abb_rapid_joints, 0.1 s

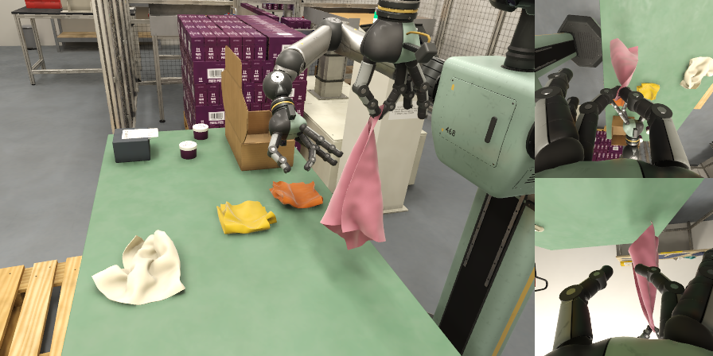R joints 115 54 -117 109 -24 36 -11, 533 -68 180, 2 82 -57, -100 2 1, 31, tips 0 -25 145, 23 103 129, 0 24 146, -23 101 131. L joints 160 15 -130 92 -75 67 -29, 471 121 378, -1 -5 -100, 100 0 -1, 0, tips 0 3 143, 23 -77 145, 0 -8 149, -23 -78 145. Torso joints 655. Base. Camera 836 689 587, -26 -84 -48, -96 27 4
T_ROB_R: MoveAbsJ [115.2,53.9,-116.9,109.4,-24.5,35.7,-11.3], vmax, fine, tool0;
T_ROB_R: g_MoveTo 31.3;
T_ROB_R: Set_thumb [0.0,-25.3,144.9];
T_ROB_R: Set_index [23.0,103.0,128.7];
T_ROB_R: Set_middle [0.0,23.7,146.4];
T_ROB_R: Set_ring [-23.0,101.0,130.7];
T_ROB_L: MoveAbsJ [159.9,15.0,-130.3,91.7,-75.1,66.6,-28.6], vmax, fine, tool0;
T_ROB_L: g_MoveTo 0.0;
T_ROB_L: Set_thumb [0.0,2.7,142.7];
T_ROB_L: Set_index [23.0,-77.5,144.7];
T_ROB_L: Set_middle [0.0,-7.9,148.6];
T_ROB_L: Set_ring [-23.0,-77.8,144.7];
Set_torso [654.9];
Set_base [0.0,0.0,0.0];

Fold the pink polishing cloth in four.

T_ROB_R: g_MoveTo 32.0;
T_ROB_R: Set_index [23.0,102.9,128.8];
T_ROB_R: Set_middle [0.0,24.6,146.7];
T_ROB_R: Set_ring [-23.0,103.2,128.5];
T_ROB_L: MoveAbsJ [159.9,15.0,-130.4,91.6,-75.2,66.6,-28.7], vmax, fine, tool0;
T_ROB_L: Set_thumb [0.0,-20.4,128.1];
T_ROB_L: Set_middle [0.0,35.9,116.2];
T_ROB_L: Set_ring [-23.0,-78.2,144.7];
Set_base [0.1,-0.1,0.0];
